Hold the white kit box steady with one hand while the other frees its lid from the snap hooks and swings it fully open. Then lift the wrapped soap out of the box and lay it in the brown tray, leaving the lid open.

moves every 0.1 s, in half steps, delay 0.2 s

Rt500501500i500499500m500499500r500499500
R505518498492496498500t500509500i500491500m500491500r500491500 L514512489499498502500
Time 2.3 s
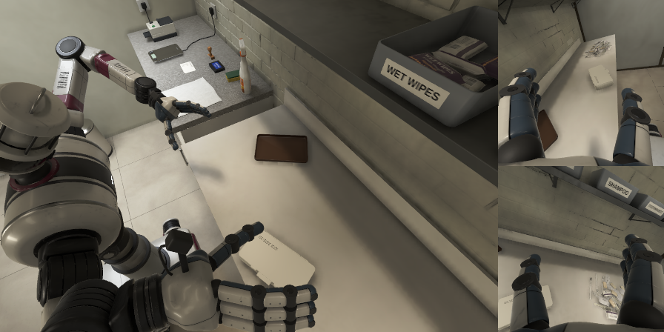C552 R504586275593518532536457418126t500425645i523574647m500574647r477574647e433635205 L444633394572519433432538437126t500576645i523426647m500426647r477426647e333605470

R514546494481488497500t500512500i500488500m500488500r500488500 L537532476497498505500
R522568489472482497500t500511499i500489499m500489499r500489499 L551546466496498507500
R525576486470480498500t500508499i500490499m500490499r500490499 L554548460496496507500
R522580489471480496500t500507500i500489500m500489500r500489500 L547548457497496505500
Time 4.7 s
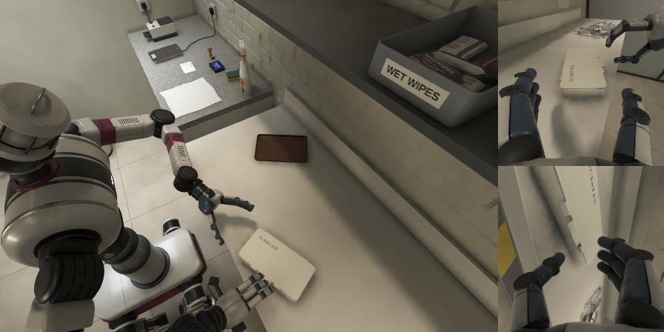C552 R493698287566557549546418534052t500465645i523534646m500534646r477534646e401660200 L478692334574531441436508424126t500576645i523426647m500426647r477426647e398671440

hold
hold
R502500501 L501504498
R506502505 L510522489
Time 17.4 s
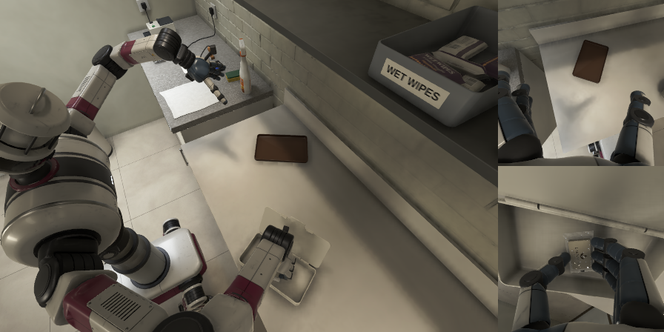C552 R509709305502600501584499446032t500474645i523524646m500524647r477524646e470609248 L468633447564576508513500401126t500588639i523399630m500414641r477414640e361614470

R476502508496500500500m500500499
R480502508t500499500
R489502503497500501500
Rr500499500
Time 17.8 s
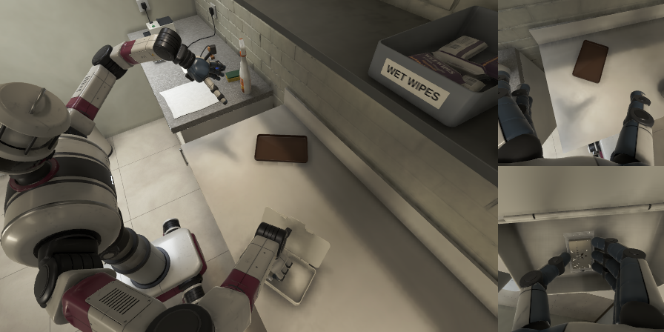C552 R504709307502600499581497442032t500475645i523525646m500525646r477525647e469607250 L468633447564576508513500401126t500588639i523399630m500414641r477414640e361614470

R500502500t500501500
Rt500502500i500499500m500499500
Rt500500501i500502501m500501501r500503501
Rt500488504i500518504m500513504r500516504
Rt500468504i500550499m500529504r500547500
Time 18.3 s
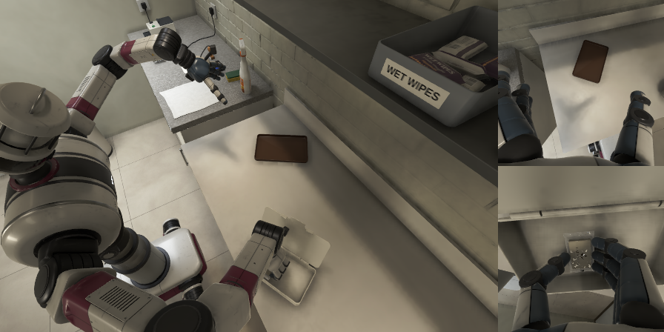C552 R504709307502600498581497442033t500474645i523525647m500525646r477525647e470606251 L468633447564576508512500401126t500588639i523399630m500414641r477414640e361614470

Rt500458501i500562490m500543500r500561490
Rt500460497i500552484m500533497r500554483
Rm500522495r500535482
Rt500485495i500513491m500510497r500517489
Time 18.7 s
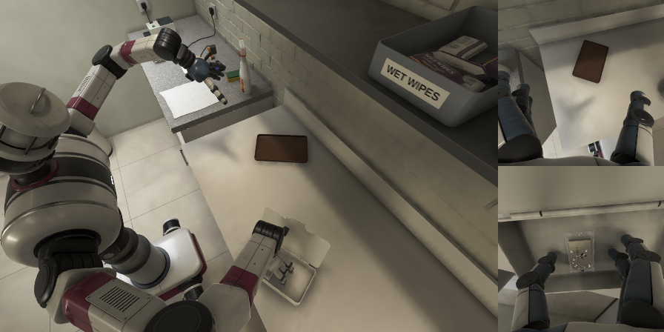C552 R504709307502600498581497442115t500434648i523590639m500566649r477589639e470606250 L468633447564576508512500401126t500588639i523399630m500414641r477414640e361614470

Rt500493497i500510492r500509493
Rr500505496 L500500500
R502498501t500507499m500491500
R503496504502502501500t500512500m500487500
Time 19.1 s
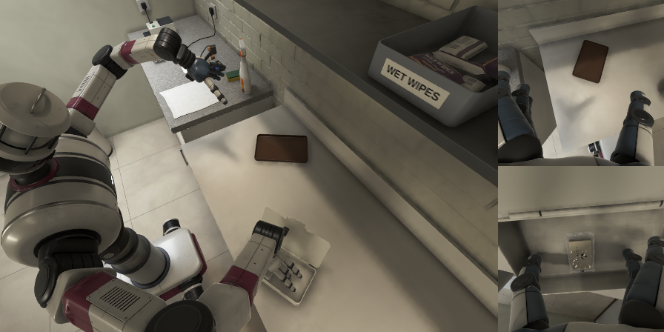C552 R504709307502600498581497442126t500425645i523601631m500574646r477601630e470606251 L468633447564576508513500401126t500588639i523399630m500414641r477414640e361614470

R503496504504504502500t500512500m500488500
R502498501t500510500m500489500
Rt500507500m500489500
Rt500506500m500489500
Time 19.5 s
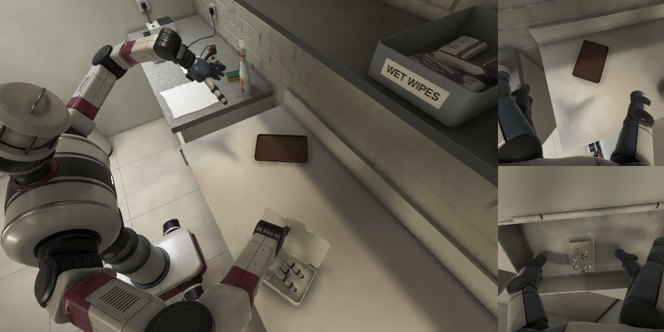C552 R504708307501600500580499440104t500438645i523602630m500559647r477603629e470607250 L468633447564576508512500401126t500588639i523399630m500414641r477414640e361614470

Rt500506500m500489500
Rt500507500m500489495
Rt500508500m500488491
Rt500509499m500488486
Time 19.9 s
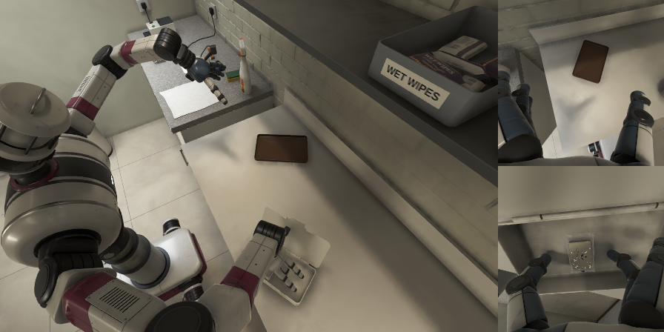C552 R504708307501600500580499440082t500445646i523602630m500545646r477603629e470607250 L468633447564576508512500401126t500588639i523399630m500414641r477414640e361614470

Rt500509497m500496493
Rt500509494m500497494
Rt500509491
Rt500510489
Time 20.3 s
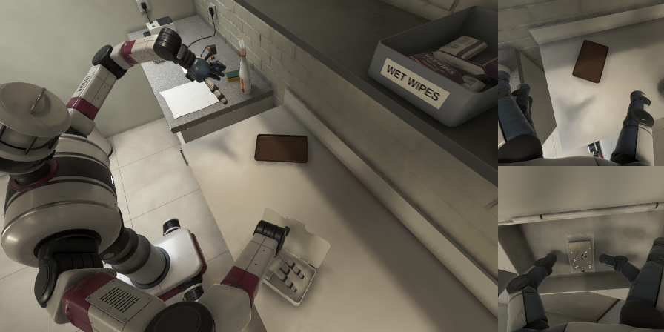C552 R504708307501600500580499440060t500456642i523602630m500534633r477603629e470607250 L468633447564576508512500401126t500588639i523399630m500414641r477414640e361614470

Rt500505493
Rt500503495
R500502500t500501496
R500508500t500501502i500499500m500496499r500499501e503508499
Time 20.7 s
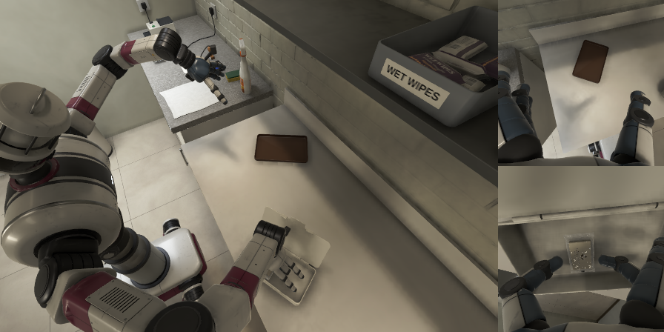C552 R504708307501600500580499440051t500464633i523602630m500533632r477603629e470607250 L468633447564576508512500401126t500588639i523399630m500414641r477414640e361614470

R500512500t500498503i500500499m500501500r500499500e504512500
R500514500t500500501i500501499m500499500r500499500
R500514500t500501497m500502500r500501499
R500514500m500501500
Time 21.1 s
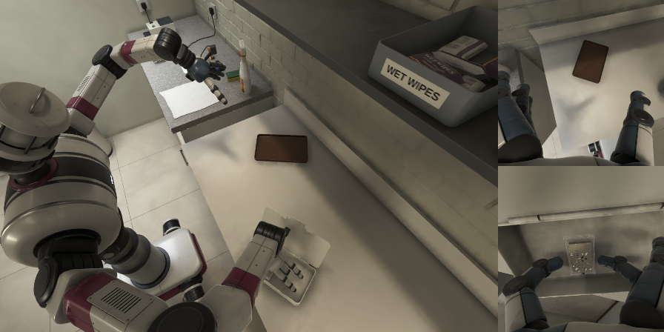C552 R504710307501600500580499440050t500464633i523602629m500532632r477601630e470608250 L468633447564576508512500401126t500588639i523399630m500414641r477414640e361614470

R500514500
R500512500
R500506500
R500502500
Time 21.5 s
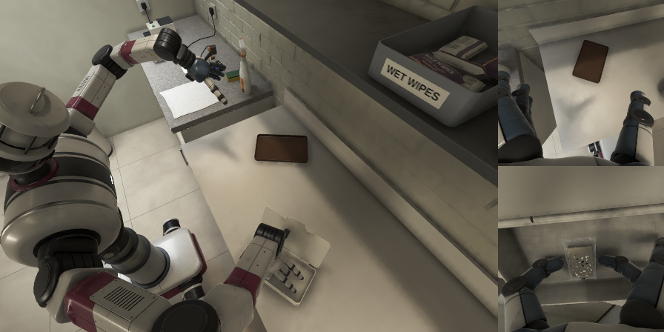C552 R504713307501600500580499440049t500466630i523603629m500533632r477603629e471609251 L468633447564576508513500401126t500588639i523399630m500414641r477414640e361614470

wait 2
Rt500507499m500492499
Rt500500501m500498500
Rt500502501i500497503m500496499r500496503
Rt500507498i500494505m500491497r500494505
R500498500t500505499i500501500m500494499r500501500
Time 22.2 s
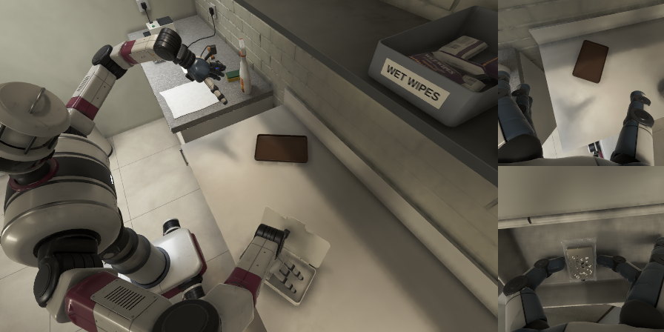C552 R504713307501600500580499440043t500468630i523603629m500529631r477602629e471609251 L468633447564576508512500401126t500588639i523399630m500414641r477414640e361614470

R500492500t500502499i500502498m500499500
R500486500t500503499i500501499m500497499r500501499
R500480500t500504499i500494505m500496498r500494505
R500472500t500505499m500494498
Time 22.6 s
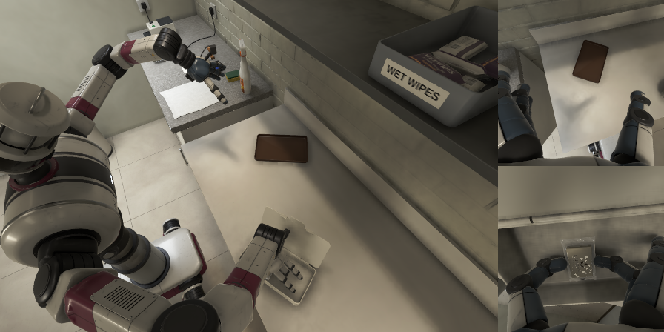C552 R504712307501600500580499440037t500471629i523602630m500526631r477602630e471609251 L468633447564576508512500401126t500588639i523399630m500414641r477414640e361614470

R500464500i500494505r500494505
R496448498499500502500t500505498i500494505r500494505e486482484
R490424497i500493505m500493497r500493505e478476473
R485408494i500493504r500493504e471468469
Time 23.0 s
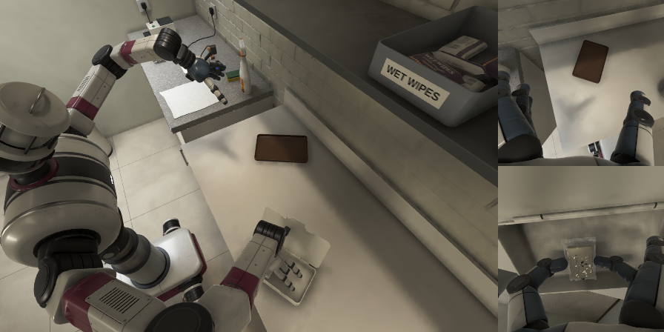C552 R504705307501600500580499440036t500472629i523595635m500526631r477595635e468605248 L468633447564576508512500401126t500588639i523399630m500414641r477414640e361614470

R484404492e468466470
R483408498500498500500i500494503r500494503e472470476
R486412506500496500500i500493504r500493504e477470488
R489422526500492500500e488468510
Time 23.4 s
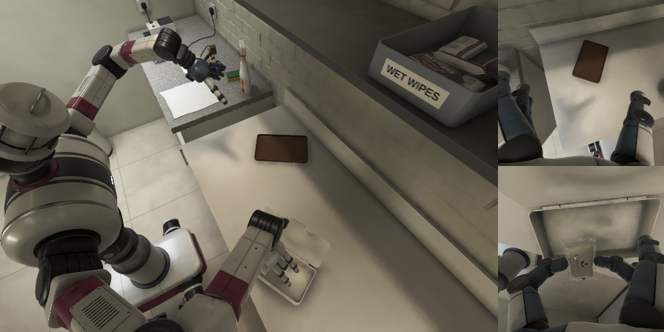C552 R501686306501600500580499440036t500472629i523587640m500526631r477587640e462599242 L468633447564576508512500401126t500588639i523399630m500414641r477414640e361614470

R494436551500488500500i500494503r500494503e501468534
R500448574501484498500e510468555
R502456589502480496500e515472566
R503460596505476496500
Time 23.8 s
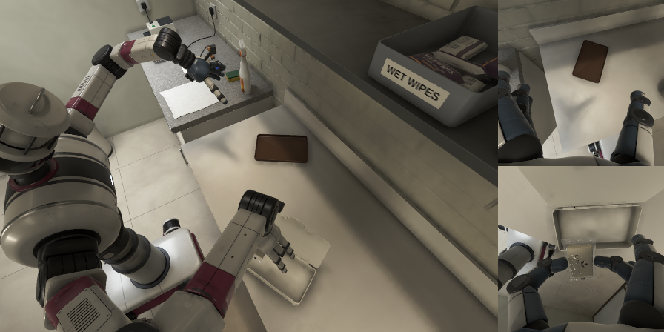C552 R499670314502600501584498446036t500472629i523580644m500526631r477580644e461592248 L468633447564576508513500401126t500588639i523399630m500414641r477414640e361614470

R502462598505476496500
R503466598505478496500
R504470601505478496500e512490578
R504474601505478496500e512498578
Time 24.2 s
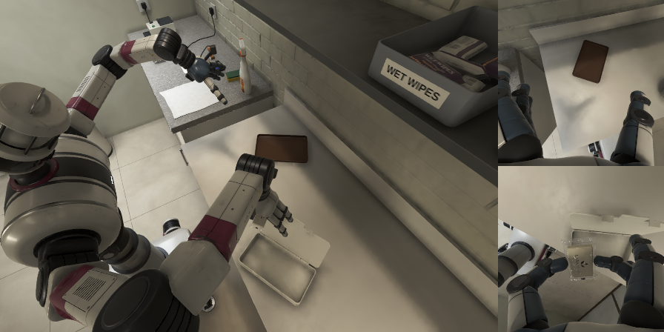C552 R500662334505600503592497461036t500472629i523579645m500526631r477579645e464586264 L468633447564576508513500401126t500588639i523399630m500414641r477414640e361614470

R502478600505478496500e509500579
R504482601505480496500e507504582
R503486603505480496500e504508583
R503490603505480496500e502514584
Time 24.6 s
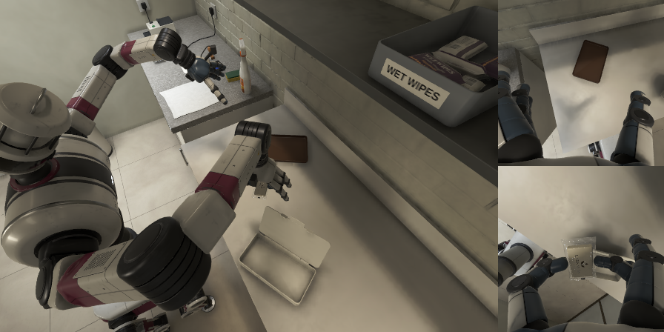C552 R501656356507600506597495477036t500472629i523579645m500526631r477579645e466587283 L468633447564576508513500401126t500588639i523399630m500414641r477414640e361614470

R503490603505480496500e497518589
R505490604505480494500e494522591
R505490604505480494500e489526591
R505490604505480496500e481532598
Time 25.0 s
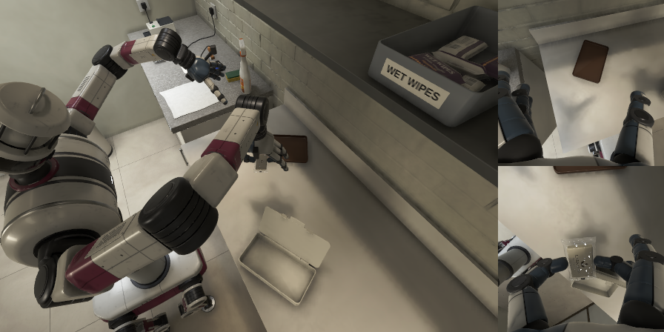C552 R501654382508599511599492493036t500472629i523579645m500526631r477579645e466591302 L468633447564576508513500401126t500588639i523399630m500414641r477414640e361614470

R505492604503480495500e471540604
R505494581503484495500e472536585
R502496539e485518537
hold
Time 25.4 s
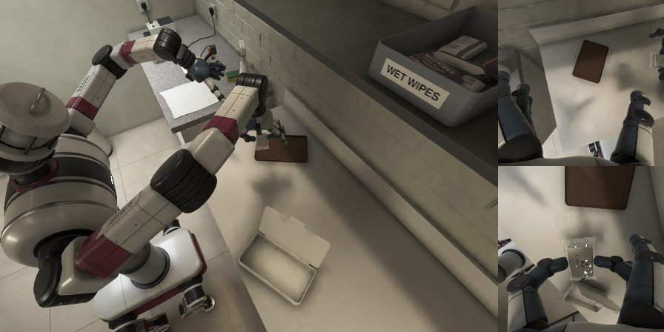C552 R502652403509599514599490507036t500472629i523579645m500526631r477579645e460599324 L468633447564576508513500401126t500588639i523399630m500414641r477414640e361614470

hold
R503500499501500498500
R502504501 L501506503
R502514501e496500503 L502514501e500504500
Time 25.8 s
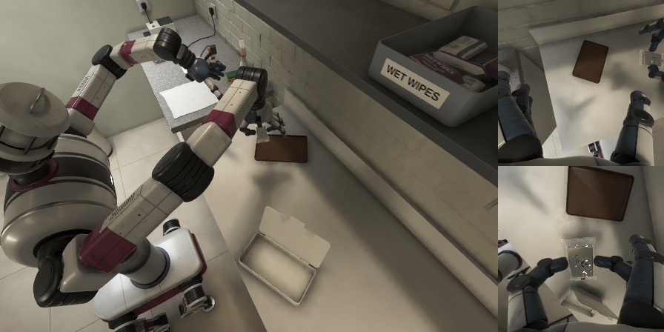C552 R502651404510598515599489508036t500472629i523579645m500526631r477579645e460599325 L468633447564576508512500401126t500588639i523399630m500414641r477414640e361614470

R503526499e495502506 L503526499499500502500e499508502
R502538501e497510505 L504538502e500518504
R503548504499500502500e500518504 L503546504e500530509
R502558501e504522505 L501558503499500502500e502538510
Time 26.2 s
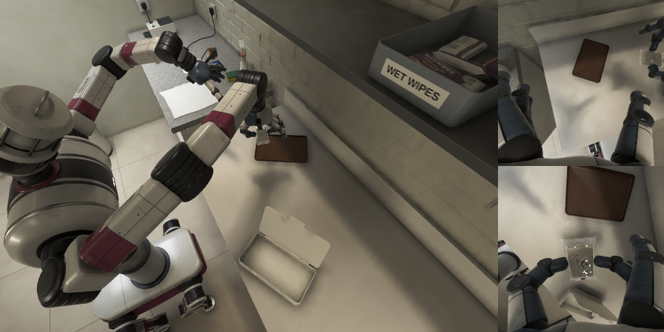C552 R503657404510598515599489508036t500472629i523579645m500526631r477579645e460600325 L469638447563577508513500401126t500588639i523399630m500414641r477414640e361616470

R502564501499500502500e507522504 L504566502e503540513
R502558501e510520503 L504558500e506542514
R502548501e508518502 L502548501e507538513
R502542501e511518501 L500544500499500502500e507538513
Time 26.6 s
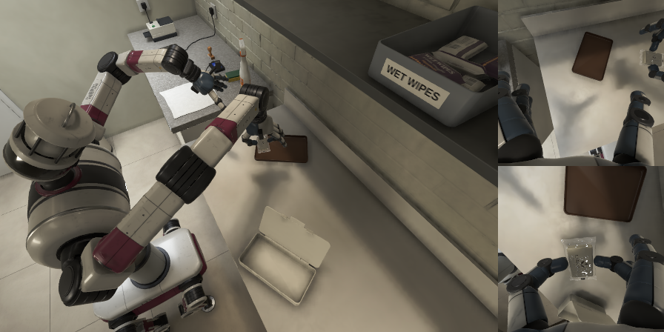C552 R503669404509599514599490508036t500472629i523579645m500526631r477579645e461605326 L469650447563578508513499401126t500588639i523399630m500414641r477414640e362625473

R500546500499500502500e511520501 L500546500e509540514
R502546501e510518503 L502546501e508542515
R500542500e510516503 L502542501e508542515
R500536500e508514502 L500536500e509538514
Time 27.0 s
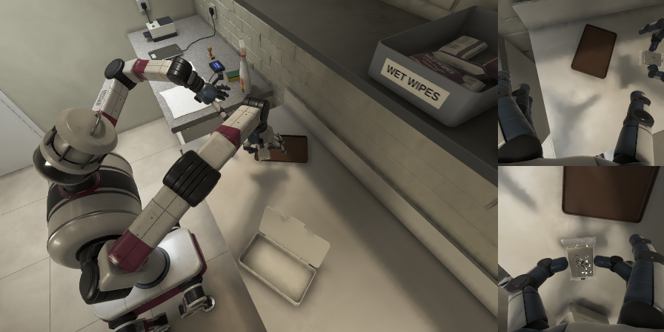C552 R503679404508599514599491508036t500472629i523579645m500526631r477579645e463609327 L470660448562578507513499401126t500588639i523399630m500414641r477414640e363634476

R500534500e508514502 L500534500e509534514
R498538499499500502500e508516502 L500538500e511538514
R500538500e508516502 L502540501e510542516
R500532500e504514502 L500534500e509538514
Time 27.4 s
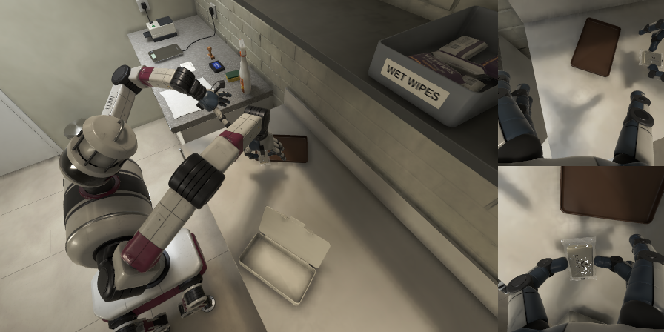C552 R503688404508599514599491508036t500472629i523579645m500526631r477579645e465612327 L470669448562578507513499401126t500588639i523399630m500414641r477414640e365642479

R498530499e503514504 L496530498e509538514
R498532499500500500500e504516500 L496532498e507536513
R498532499e523524487 L498532499500500500500e507536513
R495526497501500498500e547538470 L496528498501500498500e505534512
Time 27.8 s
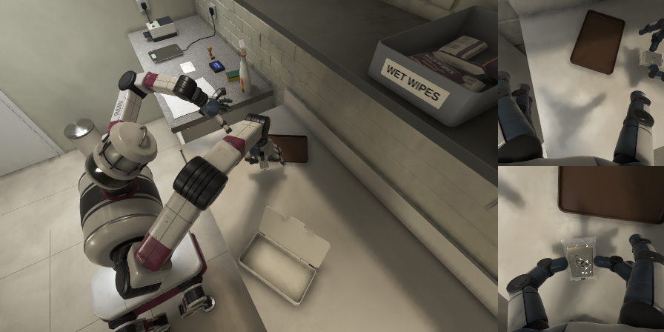C552 R503695404508599514599491508036t500472629i523579645m500526631r477579645e466615327 L469676448562578507513499401126t500588639i523399630m500414641r477414640e366651482

R497514496e555544463 L497516496e505534512
R498502499501500498500e541534472 L495504497501500498500e504518506
R498494499e516512486 L496496498e497500501
Re502500496 L496494498501500498500
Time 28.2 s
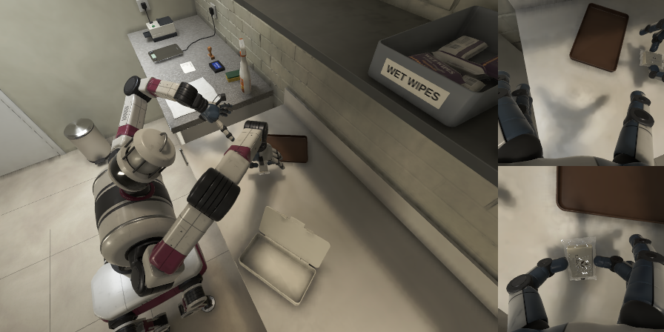C552 R503700404509599514599490507036t500472629i523579645m500526631r477579645e476623321 L469681447563577508513499401126t500588639i523399630m500414641r477414640e367657484

R498502499
hold
R504506502500500500500 L502504501
R498500499e512508495
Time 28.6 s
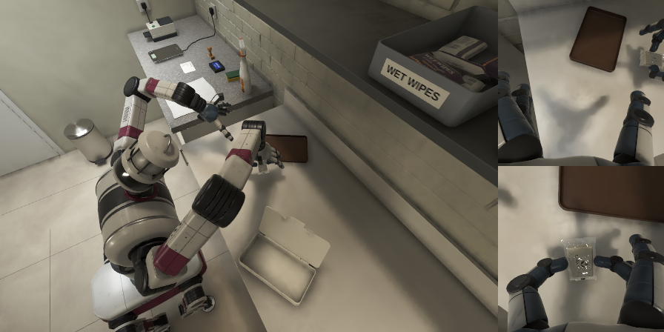C552 R503699404509599515599490508036t500472629i523579645m500526631r477579645e476623321 L469681447564577508513500401126t500588639i523399630m500414641r477414640e367656484

Re531524487 L498500499
Re547540484
Re548546484
Re546548485
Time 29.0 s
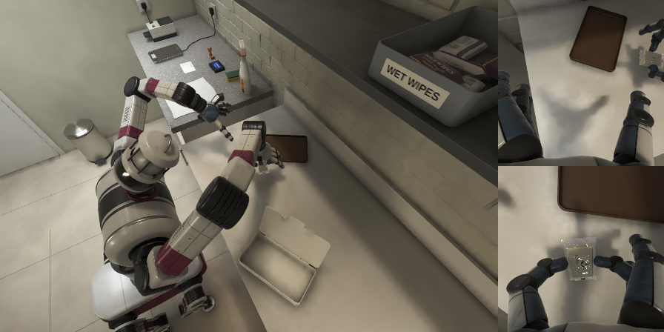C552 R502699404510598515599489508036t500472629i523579645m500526631r477579645e481627318 L468680447564576508513500401126t500588639i523399630m500414641r477414640e367656484

Re545552492
R503504511e536552505 Le500500500
R516510540498500499500e515542537
R526514567e495534571
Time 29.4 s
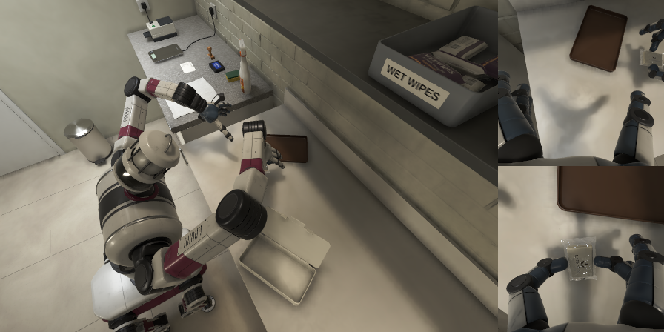C552 R503699405510598515599489507036t500472629i523579645m500526631r477579645e490638317 L468680447564576508513500401126t500588639i523399630m500414641r477414640e367656484

R527516579e485534587
R529518580499500497500e478538587
R532520582
R529518580
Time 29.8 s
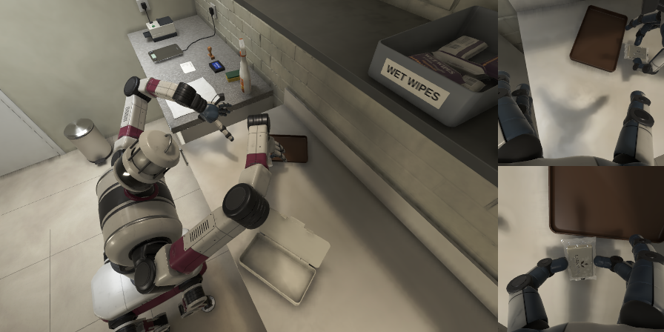C552 R508702420510599513599489507036t500472629i523579645m500526631r477579645e488646334 L468680447564577508513500401126t500588639i523399630m500414641r477414640e367656484

R524520571500500496500
R520526557
R512534533
R505536512
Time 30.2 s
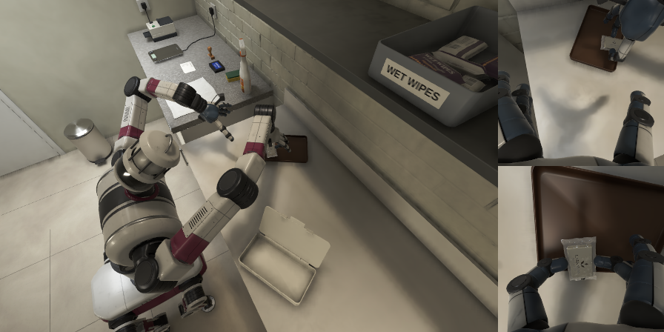C552 R513706433511599513599488507036t500472629i523579645m500526631r477579645e478657353 L468680447564576508513500401126t500588639i523399630m500414641r477414640e367656484

R502530501
R499522502 L500500500
R499512502
Rt500503500i500499500r500498501
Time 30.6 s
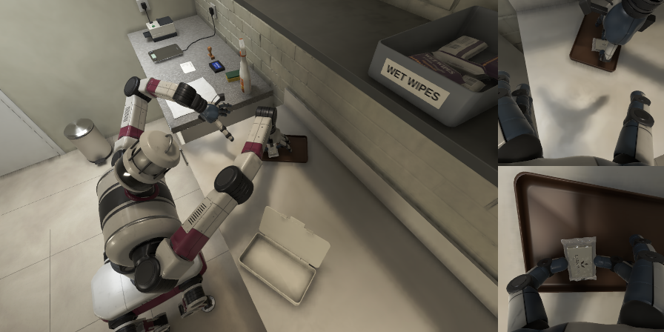C552 R514712436512598513599487507036t500472629i523579645m500526631r477579645e479660354 L468680447564576508513500401126t500588639i523399630m500414641r477414640e366656484

hold
hold
Rt500502500m500495498r500499500
R501504503t500501500m500499500r500499500
R501502503t500499500m500501500r500501500
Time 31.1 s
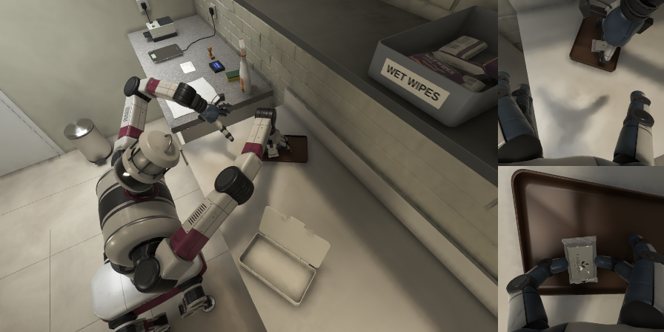C552 R514713436513598513599486507036t500473629i523578645m500526630r477579645e479660354 L468680447564577508513500401126t500588639i523399630m500414641r477414640e367656484

R502500501t500497500m500503500r500500501
R500496500t500495501m500504500r500500501
R500488500t500494501i500503499m500506502r500502499
R498468499503500499500t500492507i500512494m500513513r500510494
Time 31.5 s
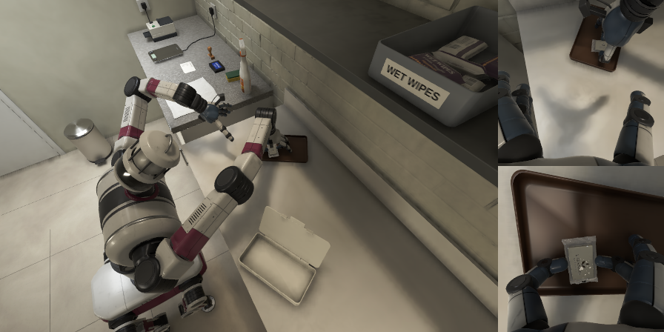C552 R514712436512598513599486507041t500471629i523578645m500529631r477580645e479659354 L468680447564577508513500401126t500588639i523399630m500414641r477414640e367656484

R496448495504500497500t500486515i500514492m500511514r500512493
R492434489507500495500t500486514i500514492r500513491
R488430485511500492500i500512492m500505505r500512491e517448450
R484424478514498489500i500510492r500511492e520440434
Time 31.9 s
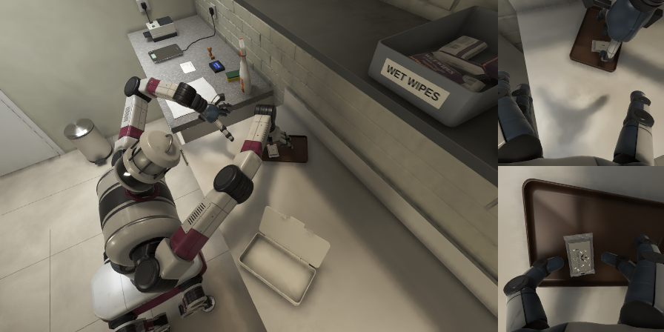C552 R514704435514598515599485507064t500460639i523589639m500542643r477590639e479653351 L468680447564576508513500401126t500588639i523399630m500414641r477414640e367656484

R480418474518500487500t500499501i500507494e516432425
R477416470519500485500e509432426
R478420473518500487500
R486450484511500492500r500501499
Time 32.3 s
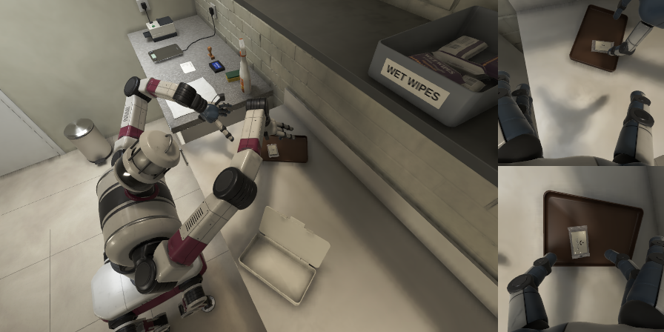C552 R510685430525593528596473504076t500452645i523601630m500546646r477602630e482639336 L468680447564576508513500401126t500588639i523399630m500414641r477414640e367656484

R496484495
R502502501
hold
hold
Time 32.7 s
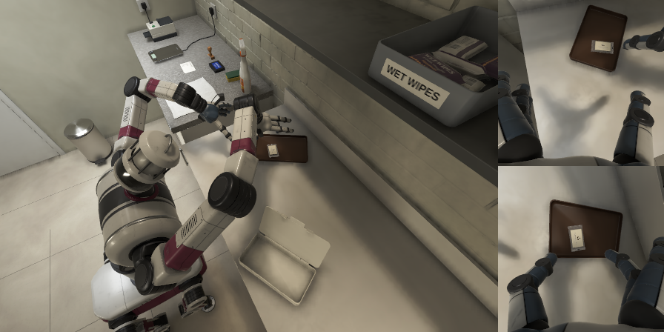C552 R508679428528590533595469503076t500452645i523602630m500546646r477602629e481634331 L468680447564577508513500401126t500588639i523399630m500414641r477414640e367656484

hold
hold
hold
hold
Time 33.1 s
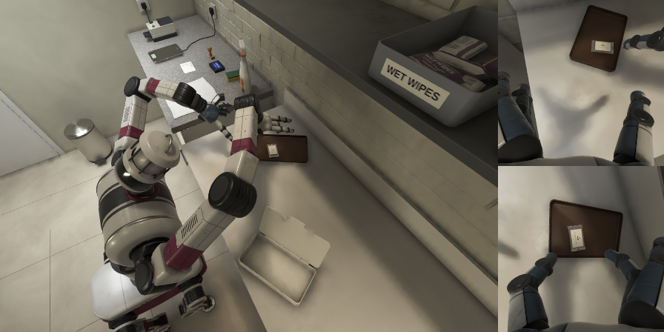C552 R508679428528590532595470503076t500452645i523602630m500546646r477603629e481634331 L468680447564577508513500401126t500588639i523399630m500414641r477414640e367656484

hold
hold
hold
hold
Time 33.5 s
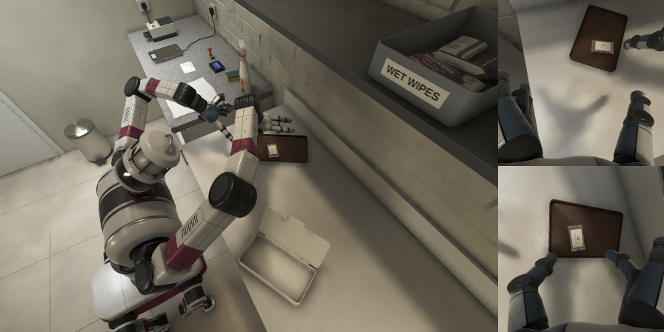C552 R508679428528590532595470503076t500452645i523602630m500546646r477603629e481634331 L468680447564576508513500401126t500588639i523399630m500414641r477414640e367656484

hold
hold
hold
hold
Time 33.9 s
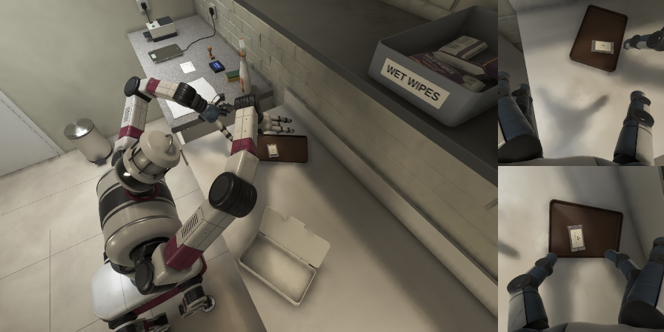C552 R508679428528590532595470503076t500452645i523602630m500546646r477603629e481634331 L468680447564576508513500401126t500588639i523399630m500414641r477414640e367656484

done
